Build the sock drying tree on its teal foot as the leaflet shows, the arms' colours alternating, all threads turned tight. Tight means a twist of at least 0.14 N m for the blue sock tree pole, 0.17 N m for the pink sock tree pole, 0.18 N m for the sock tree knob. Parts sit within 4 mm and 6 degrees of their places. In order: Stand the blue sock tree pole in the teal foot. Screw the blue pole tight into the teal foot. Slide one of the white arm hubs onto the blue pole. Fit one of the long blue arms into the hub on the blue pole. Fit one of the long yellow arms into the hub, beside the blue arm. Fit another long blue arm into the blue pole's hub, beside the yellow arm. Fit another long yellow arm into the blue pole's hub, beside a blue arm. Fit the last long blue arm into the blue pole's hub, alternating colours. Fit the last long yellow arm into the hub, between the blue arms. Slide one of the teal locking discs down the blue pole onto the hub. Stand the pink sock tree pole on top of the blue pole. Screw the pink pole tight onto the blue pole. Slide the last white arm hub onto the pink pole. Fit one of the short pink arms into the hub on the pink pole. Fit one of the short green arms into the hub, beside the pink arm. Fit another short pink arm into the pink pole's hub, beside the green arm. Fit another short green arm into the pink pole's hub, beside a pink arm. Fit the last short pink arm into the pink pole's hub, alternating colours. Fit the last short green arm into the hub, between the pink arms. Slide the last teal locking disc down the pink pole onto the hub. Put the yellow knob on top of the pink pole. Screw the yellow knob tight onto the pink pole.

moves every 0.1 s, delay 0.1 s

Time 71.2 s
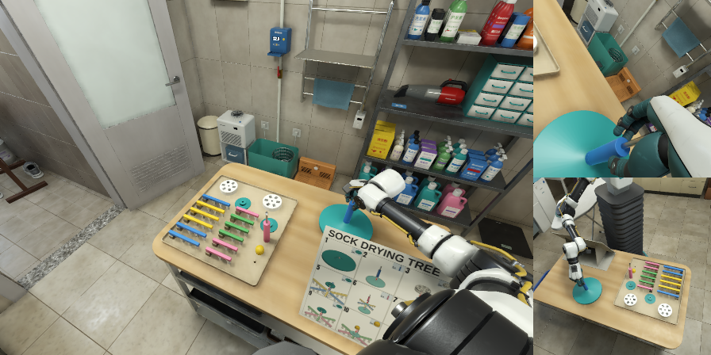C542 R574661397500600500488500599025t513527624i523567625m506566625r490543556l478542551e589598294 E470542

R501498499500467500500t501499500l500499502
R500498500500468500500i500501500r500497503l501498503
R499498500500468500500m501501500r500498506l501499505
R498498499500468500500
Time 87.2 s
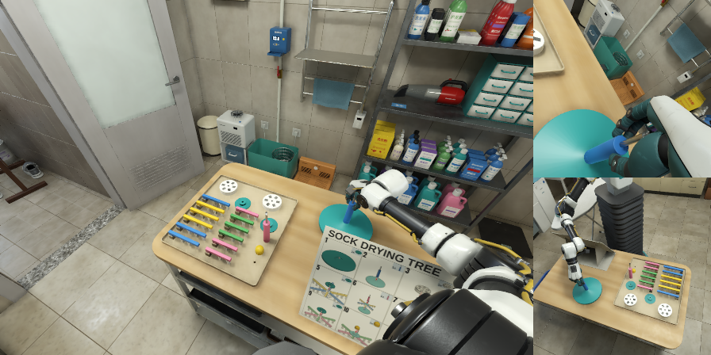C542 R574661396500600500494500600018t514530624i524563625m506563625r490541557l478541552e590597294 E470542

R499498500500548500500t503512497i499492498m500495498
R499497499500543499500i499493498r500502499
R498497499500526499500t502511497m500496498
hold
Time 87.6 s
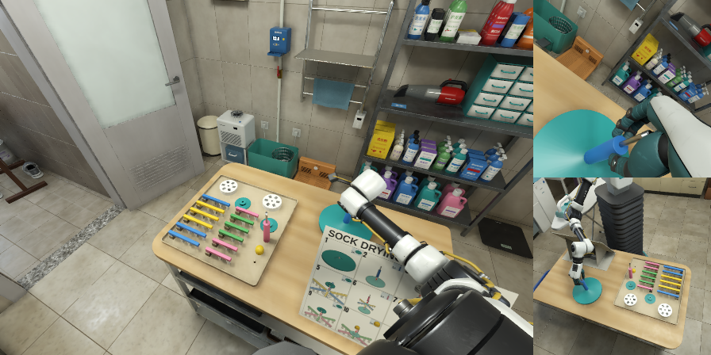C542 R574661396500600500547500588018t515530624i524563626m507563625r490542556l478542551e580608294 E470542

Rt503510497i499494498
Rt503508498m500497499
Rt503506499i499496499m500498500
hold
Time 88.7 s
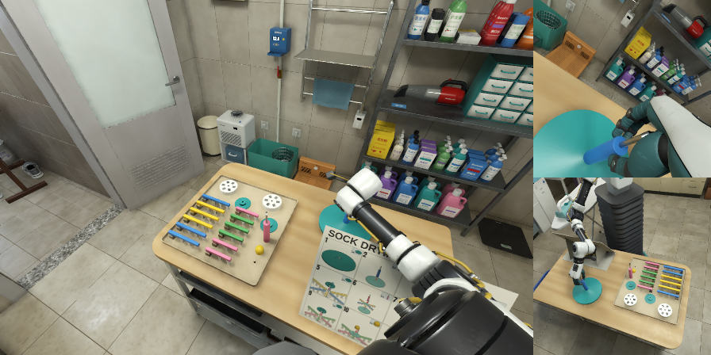C542 R574661397500600500550500586019t514529624i524563626m507563625r489543557l478542551e577610295 E470542

R499497500500497500500t501502500i500499500
R499497500500491500500t500499500i500501500m500501500
R499498500500474500500t500497500i500503500m500503500
R499499499500458500500t500497500i500505500m500505500
R500498498500454500500
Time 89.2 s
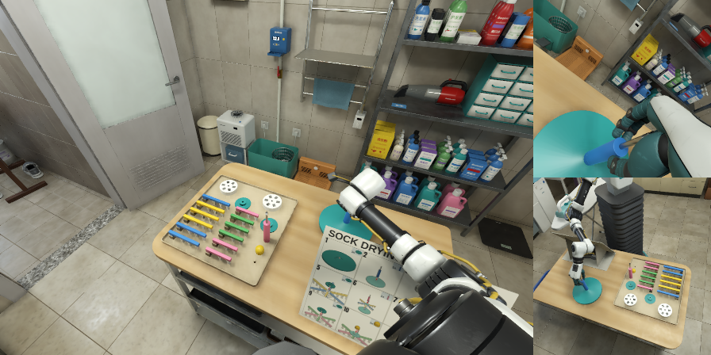C542 R574661397500600500538500593023t514527624i524564626m507564625r489543557l478542551e581607294 E470542

R500498499500459501500r500499501l500499501
R500498499500464501500t501500500r500498504l500500503
R500498499500466500500r500500504l501498505
R500498499500466500500r500499503l501499503
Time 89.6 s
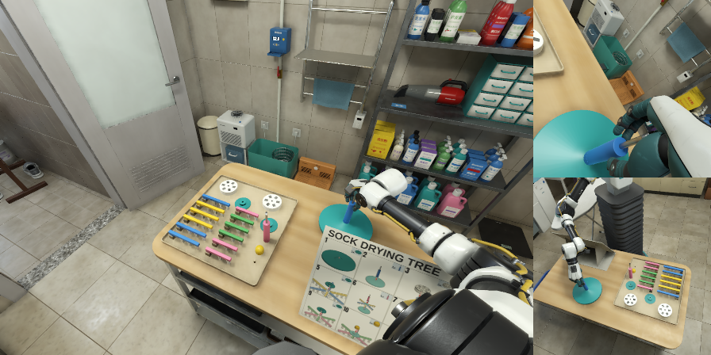C542 R574661397500600500483500598028t514525625i524568626m507568625r490542558l478541552e589596295 E470542

R499498499500467500500r500500502l501498503
R499498499500467501500r500500502l501499503
R498498499500468500500r500500502
R498498499500470500500r500500502l500500502
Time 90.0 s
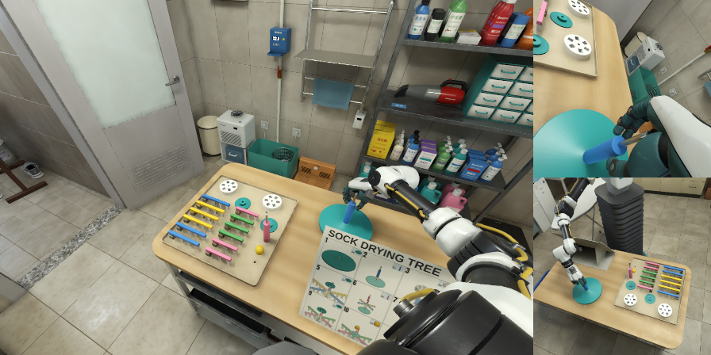C542 R575661397500600500438500579028t515525625i524568626m507568625r490541563l479539558e586593303 E470542

R498498499500471500500r500500502
R499498498500471500500l500500501
R497498498500477500500r500499501
R497497497500487500500
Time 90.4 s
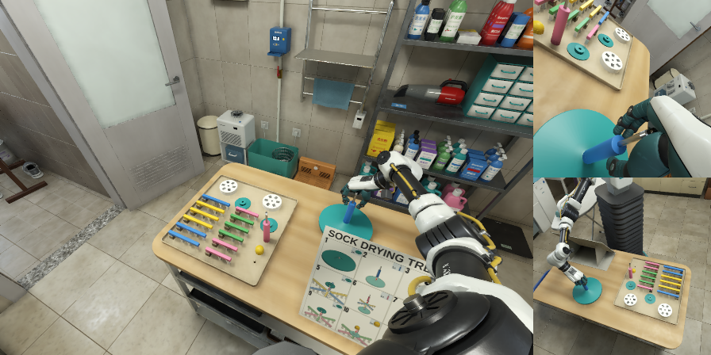C542 R575661397500600500413500550028t515525625i524568626m507568625r490541565l478539559e574593314 E470542

Rr500499501
hold
Rt500501500
hold
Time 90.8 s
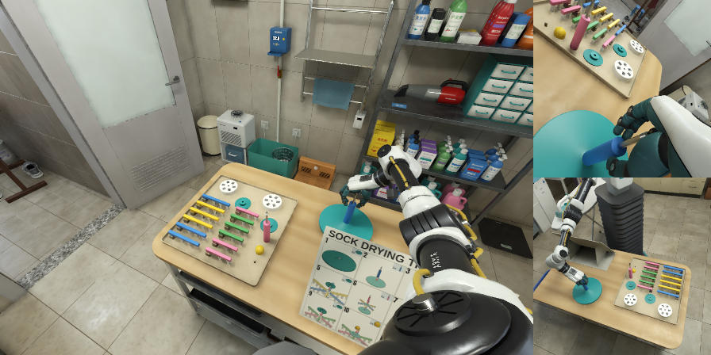C542 R574661397500600500410500544028t515525625i524568626m507568625r490540566l479539559e573593316 E470542

R499498498
Rt500505500i500494500m500496501
R498498497t500505500
R499497497500501500500t500502500m500495500
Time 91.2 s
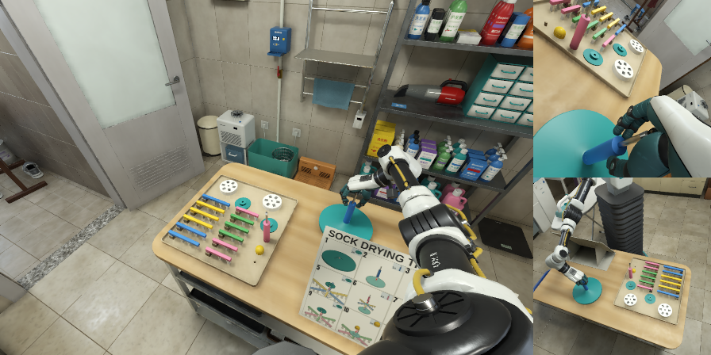C542 R574661397500600500410500544025t515527625i524567626m507567625r490540566l479539559e573593316 E470542

R499497497500502500500t500505499i500498499m500499499
R499498497500507500500t501511497i499496498m500497498r500501498l500501498
R499498498500515500500r500500497l501500497
R499497498500523500500t501507498m500499499r500500497l501501497
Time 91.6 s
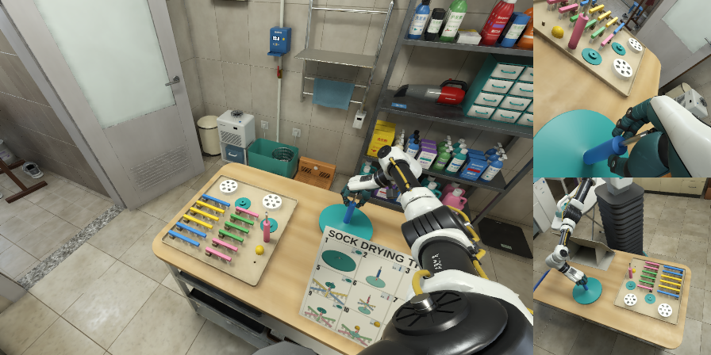C542 R574661397500600500412500547019t514529624i524564625m507563625r490540565l478539559e575593314 E470542

R499497498501529500500t503508498i499495499m499498499r500500497l501501498
R499498498501533500500t503509498r500500497l501500498
R499498498501534500500t503511497i499493498m500497499r500500497l500500498
R498498498500534500500t504512497i499492498m500495499r500500497l500500498
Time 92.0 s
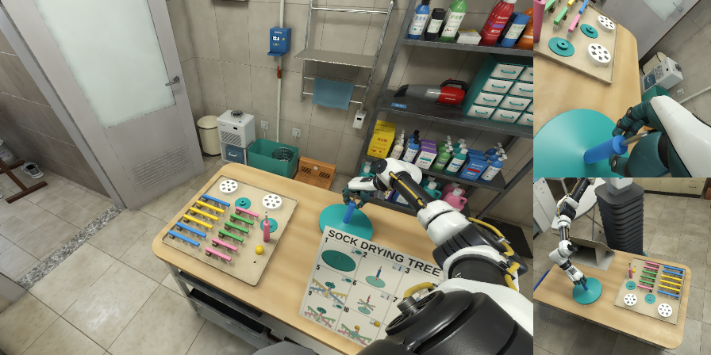C542 R574661397500600500434500575018t513530624i524564625m506563624r490540561l479540555e586593302 E470542

R498498499500533500500r500501497l500500498
R498498500500533500500t507513497i498492498m500494498r500501497l500501498
R498498499501535500500l500501498
R498498499501537500500t509512497i498494498m500496498r500501498
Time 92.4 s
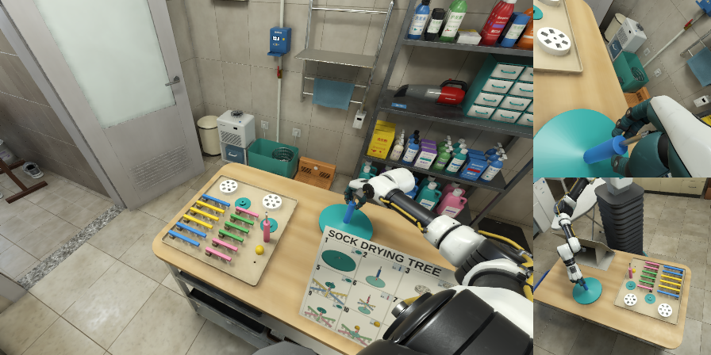C542 R574661397500600500471500596017t511531624i524563625m506562625r490541558l479540553e590594295 E470542

R498499499500539500500t509510498m500497499l500501499
R498499499500545500500t510508498i499495498m500498499r500502499
R497499499500548500500t509507499i499495499
R497499500500535500500m500499500
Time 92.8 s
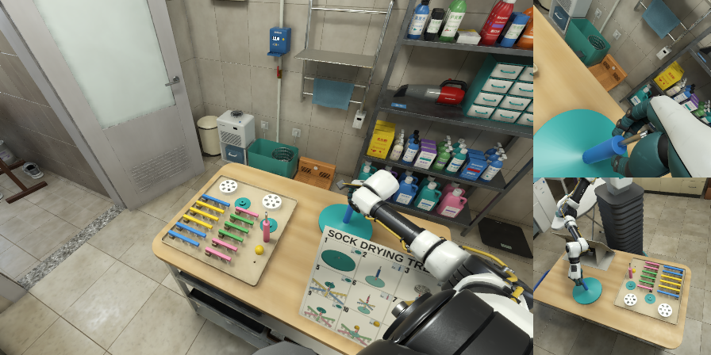C542 R574661397500600500522500598017t512531624i524563625m506562624r490542556l478542551e584603293 E470542

Ri498494498
Rm499497499
Rt504508498i499496499
hold
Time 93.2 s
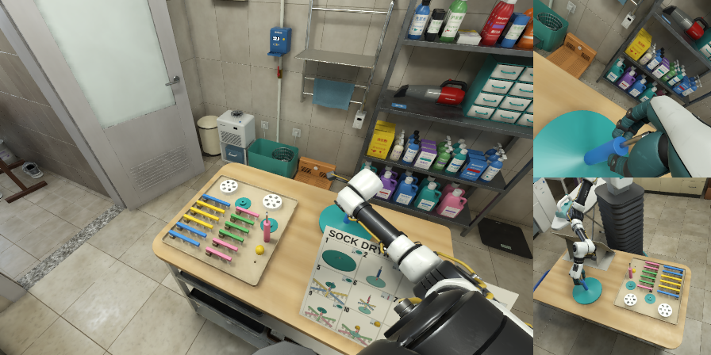C542 R574661397500600501550499587018t515529625i523562625m506563625r490543556l478542551e578609295 E470542

hold
R499499499500498500500t503507498i499497499
R500499499500492500500t501502500i500499500m500499500
R500499499500475500500t500499500i500501500m500501500
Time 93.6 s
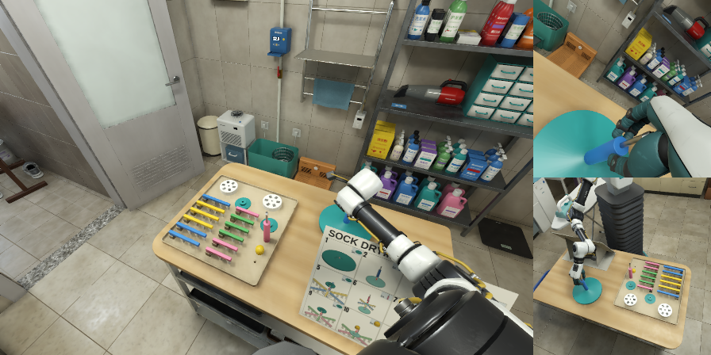C542 R574661397500600500549500587018t515529625i524562625m505563625r490543556l478542551e578609295 E470542

R500499499499459500500t500497500i500503500m500503500
R500499499500454500500t499496500i500504500m500504500
R500498499501459500500
R499498499501464500500i500502500m500501500r500499502l500499501
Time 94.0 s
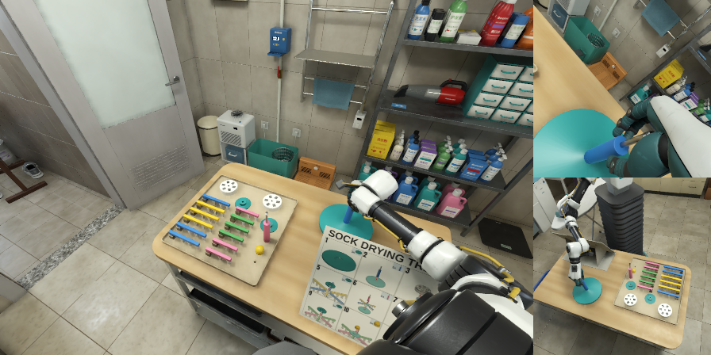C542 R574662397500600500508500600025t515526625i524566626m505566625r490543556l478542551e587601293 E470542

R498497499500469500500r500497503l500500503
R498497500500481501500t500501500m501501501r500499505l500499503
R499497500500492501500r500499503l501498506
Rr500500502
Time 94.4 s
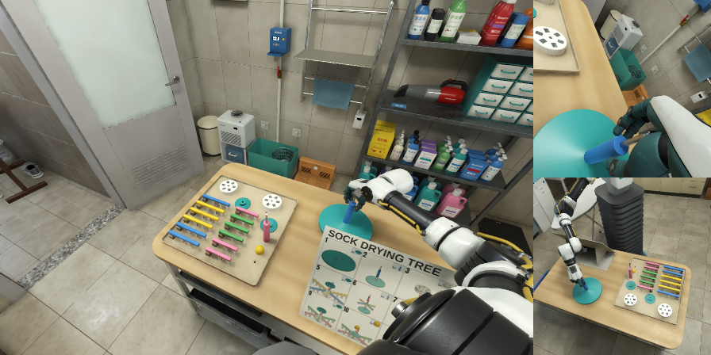C542 R574662397500600500468500595028t515525625i524567626m506567625r490541559l478541554e590594296 E470542

Rr500500502l500500503
Rr500500502l500500502
Rr500500502
Rr500500502
R499499499r500500502
Rr500500502
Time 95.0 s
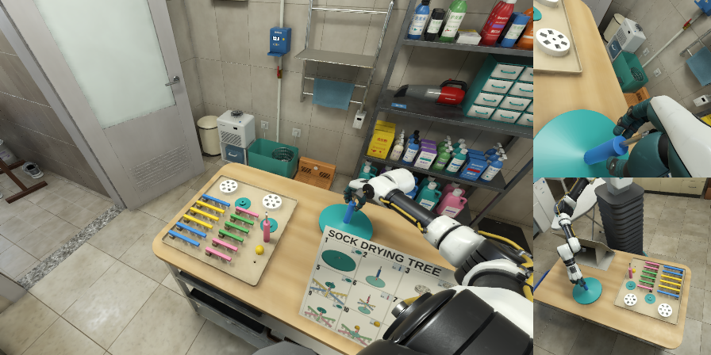C542 R574661397500600500467500594027t515526625i524568626m506568626r490541564l478539559e590594296 E470542

hold
Rr500499501
hold
Rt500504500i500497500m500497500
Rt500507500i500494500m500494500
Rm500494500
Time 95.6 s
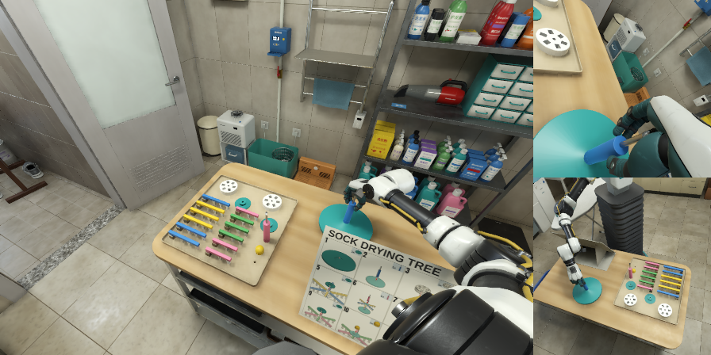C542 R574662397500600500467500594024t515527625i524566626m506567626r490540566l478539559e590594296 E470542

R498498499500501500500t500503499
Rt501513496i499494498m500495497r500501499l501500499
R499499499500504499500t502522492i498490496m499491495r500500497l501500497
R499498500500507499500t503523492i498490496
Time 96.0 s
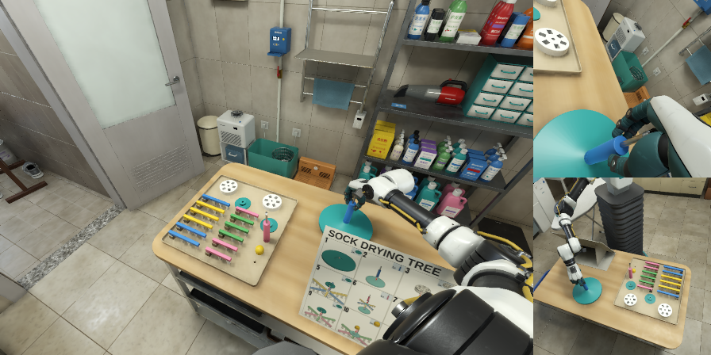C542 R574662397499600500468500595018t515530625i524563626m506563625r490540565l479539559e590594296 E470542

R499498500500513500500t503523492m499491496r500500497l501500497
R499497500500517500500t504525491i498489496m500490496r500500497
R499497500501520500500r500500497l500500498
R499497500501521499500t506524491r500500497l500500498
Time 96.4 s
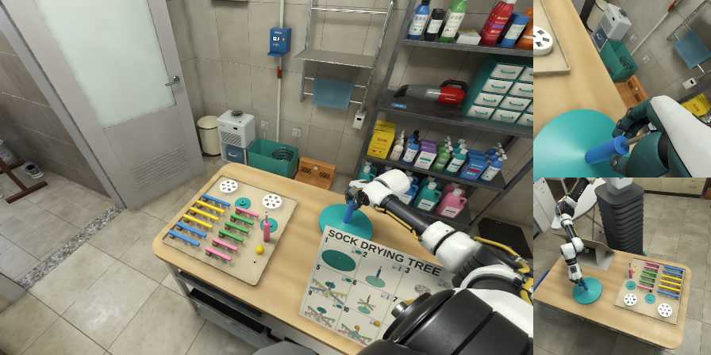C542 R574662397500600500485500599017t512531624i524562625m506563625r491540561l479539555e589596295 E470542

R500497500501523499500
R500497500500524500500t509523492i498491497r499501497l500501498
R500497500500525500500
R500497500500526500500t511522492
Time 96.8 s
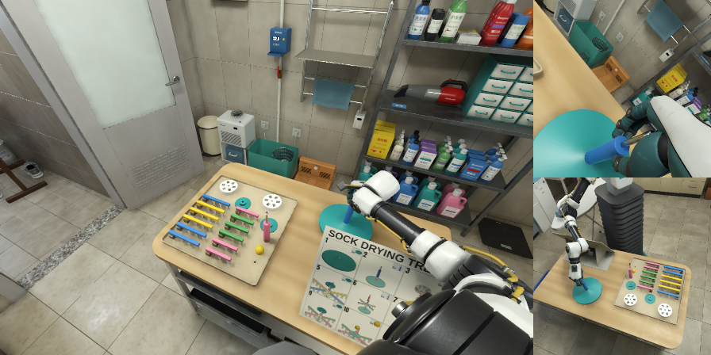C542 R574662397499600500519500598016t509531624i524562625m507563625r490540558l479540552e585603293 E470542

R499497500500526499500t512521493m499491496r500501499l500501499
R499497500500526499500
R497497500500519499500t513521493m500494497r500502499l500501499
R497497500500510500500t513520493m500496498
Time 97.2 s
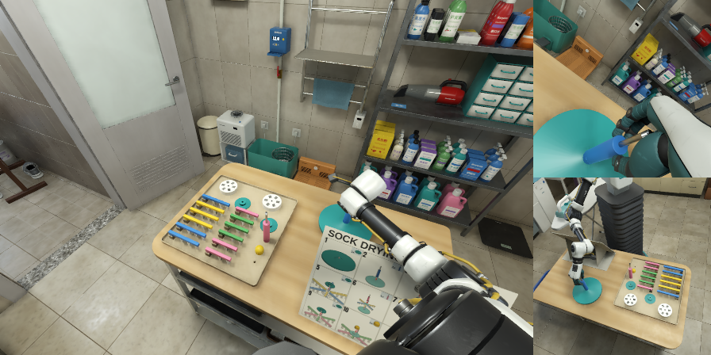C542 R575662397500600500547500588014t510532624i524563625m506559624r490541557l478541551e579608294 E470542

Rt514520493m500497499
hold
Ri498489497
Rt510513497i499493498m500498499
Rt502503500i500498500m500499500
Rt500498500i500501500m500501500
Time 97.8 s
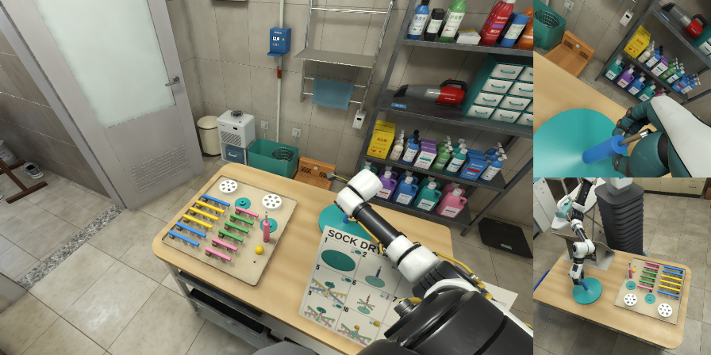C542 R575662397500600500551500586015t509532624i524563625m506560624r490543556l478542551e577610295 E470542

Rt501497500i500504500m500504500
Rt502493500i500507500m500507500r500500501l500500501
Rt505480500i500518500m500517500r500500503l500498504
Rt505470499i500528500m500530500r500499503l500499503
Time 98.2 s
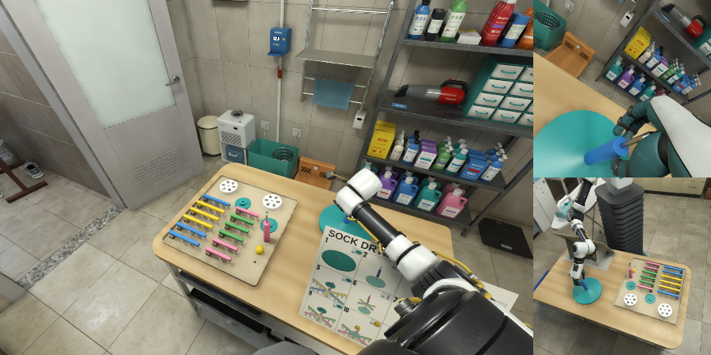C542 R574661397500600501551500586035t511521624i524573626m506569624r490542557l478541552e577610295 E470542

Rt504471500i499527500m500532501r500498506l501498505
Ri500518500l500500503
Rr500500504l500500503
Rr500500502
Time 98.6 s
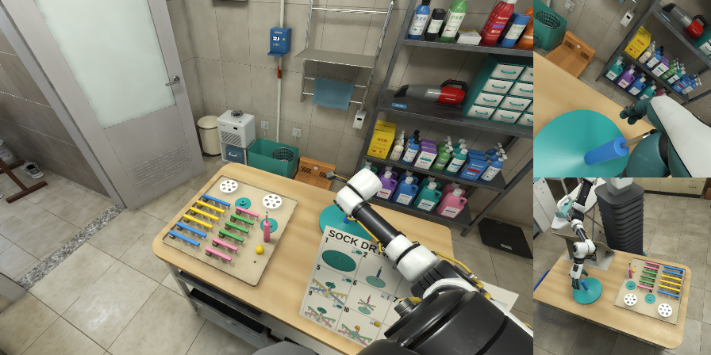C542 R574662397500600500551500586093t515493624i524601626m506600625r490540563l478540557e577610295 E470542

Rr500500502l501500501
Rl501500501
Rr500500501
Rl500499501
hold
R499496499
R499492499
R499485499
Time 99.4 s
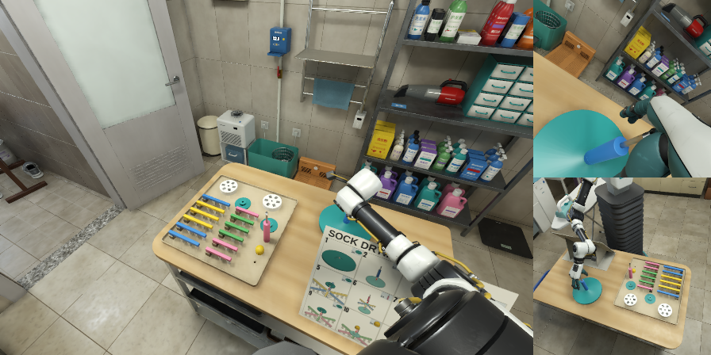C542 R574661397500600500551500586094t515492624i524602626m506601625r490541566l478539559e577610295 E470542

R499472500
R499459500
R500448500
R495448500500498500500
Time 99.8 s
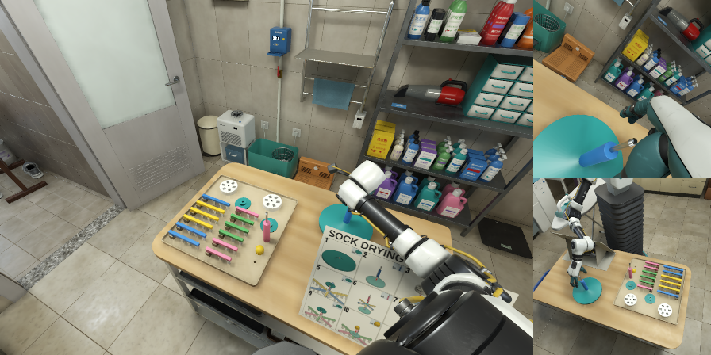C542 R574652397500600501551499586094t515492624i524602626m506601625r490541566l478539559e582604296 E470542

R480458504500493500500
R465474508499487500500
R453491512499483500500
R448502514500481500500
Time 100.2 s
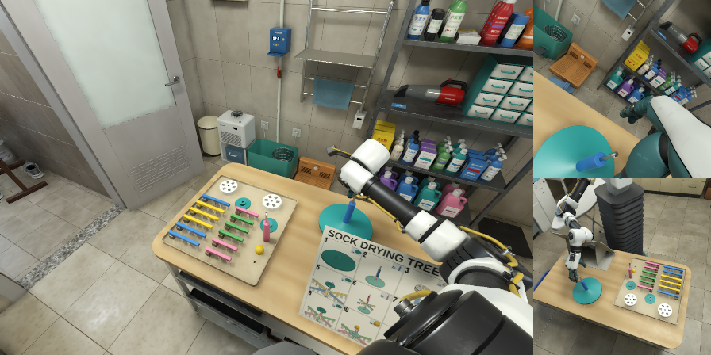C542 R568637399500600501544500590094t515492624i524602626m506601625r490541566l478539559e585598300 E470542

R446508514500481500500
R450508513500482500500
R459506510500485500500
R471504507501489500500
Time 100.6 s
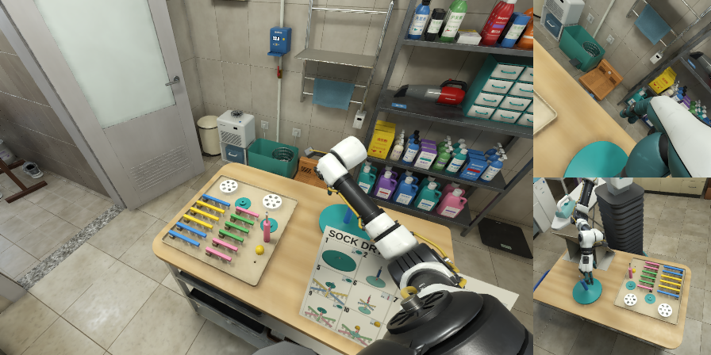C542 R549639404500600500520500598094t515492624i524602626m506601625r490541566l478539559e567610305 E470542

R485501503501494500500
hold
R499498498
hold
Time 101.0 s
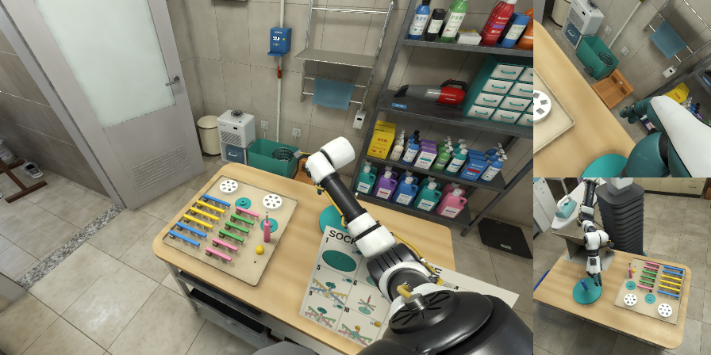C542 R542640406500600500510500599094t515492624i524602626m506601625r490541566l478539559e560613306 E470542

hold
hold
B501501501
B506504503
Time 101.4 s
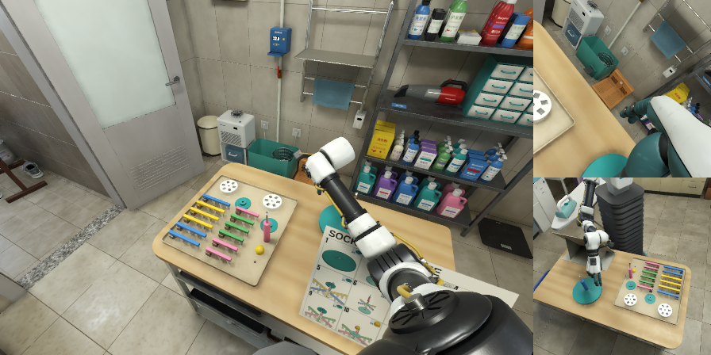C542 R541640406500600500510500599094t515492624i524602626m506601625r490541566l478539559e560613306 E470542

B515509506
B524515510
B532521514
B538525517
